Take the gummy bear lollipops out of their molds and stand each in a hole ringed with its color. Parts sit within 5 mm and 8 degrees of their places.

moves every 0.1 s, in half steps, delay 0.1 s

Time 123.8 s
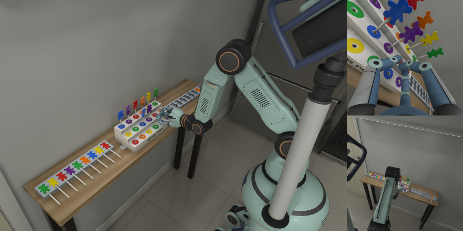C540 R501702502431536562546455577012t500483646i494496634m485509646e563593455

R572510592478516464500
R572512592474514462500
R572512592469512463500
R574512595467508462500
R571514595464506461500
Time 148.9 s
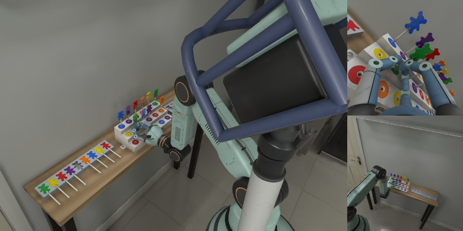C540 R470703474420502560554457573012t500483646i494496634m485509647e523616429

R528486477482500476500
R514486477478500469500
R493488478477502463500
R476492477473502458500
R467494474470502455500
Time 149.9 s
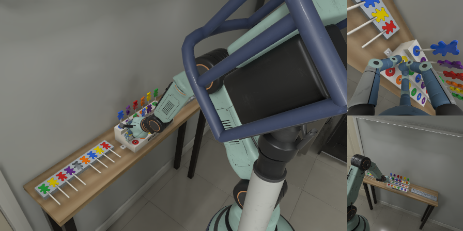C540 R461701459449574542529468590012t500483646i494496634m485509647e530583400

R430528449463500457500
R433534450465502459500
R434536452465502459500
R448534462468502464500
R459530472471504469500
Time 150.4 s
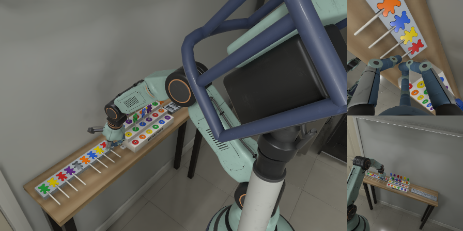C540 R444710446484598514521489597012t500483646i494496634m485509647e515594400

R471528480478502476500
R484524489486502485500
R492516495493502493500
hold
hold
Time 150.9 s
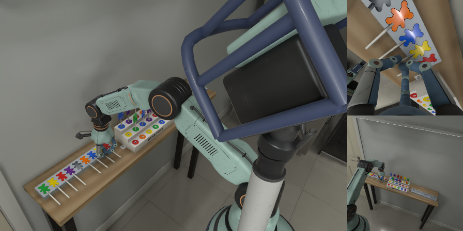C540 R439716441500600500523500597012t500483646i494496634m485509647e504610403

hold
hold
hold
R501500502
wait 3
R500514500
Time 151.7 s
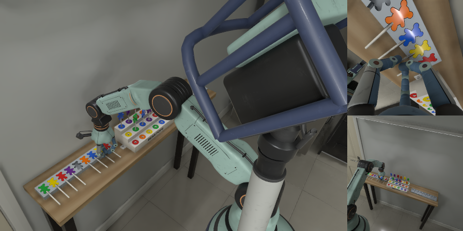C540 R439716442500600500523500597012t500483646i494496634m485509647e504610403

R499526498
R499524498500498500500
R498516501
R500510500
hold
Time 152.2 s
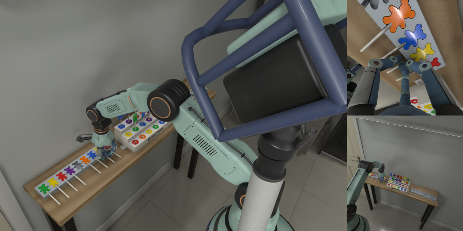C540 R439721441500600500522500598012t500483646i494496634m485509647e502613404

hold
hold
Rt500514497m511493496
hold
Rt500513497m510494496
Rm510493495
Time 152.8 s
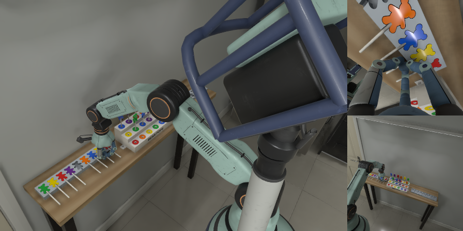C540 R439721441500600500522500598003t500490646i494497634m491506646e502612404

Rt500508496m511491493
hold
Rt500513493
hold
Rt500513493
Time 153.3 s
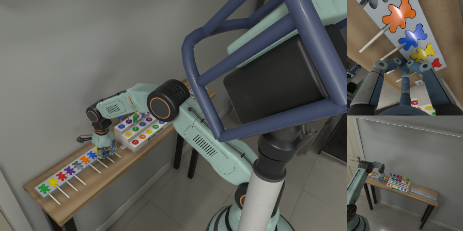C540 R439721441500600500522500598001t500492646i493498634m492506646e502612404

hold
hold
R500492500t500512493
R500480500
R498466501
